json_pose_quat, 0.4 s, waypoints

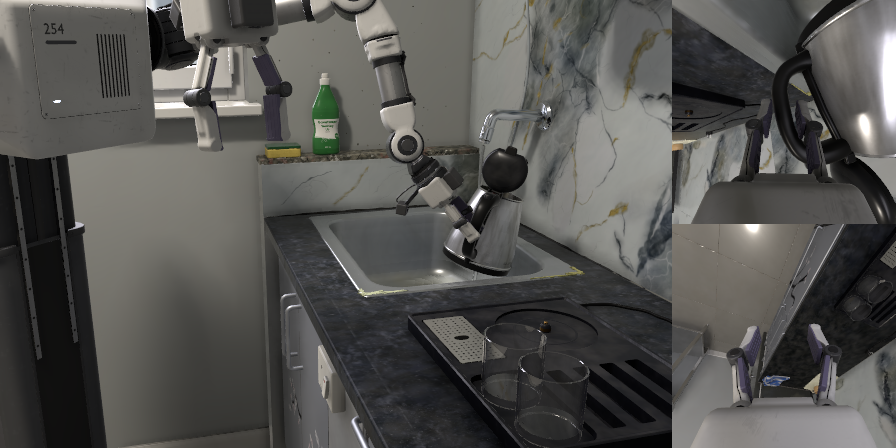R 671 -256 389, 11 -1 -99, 33 94 3, 61. L 642 482 105, 61 23 -76, -14 97 18, 30. Camera 1055 -725 470, -50 82 -27, 85 52 -1
{"right": {"position": [0.671, -0.256, 0.389], "rotation": [0.053, 0.166, 0.985, 0.006], "gripper": 0.061}, "left": {"position": [0.642, 0.482, 0.105], "rotation": [0.328, -0.039, 0.938, 0.108], "gripper": 0.030}}

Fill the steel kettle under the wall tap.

{"right": {"position": [0.670, -0.256, 0.389], "rotation": [0.053, 0.167, 0.985, 0.007]}, "left": {"position": [0.684, 0.410, 0.121], "rotation": [0.336, 0.019, 0.936, 0.102], "gripper": 0.022}}
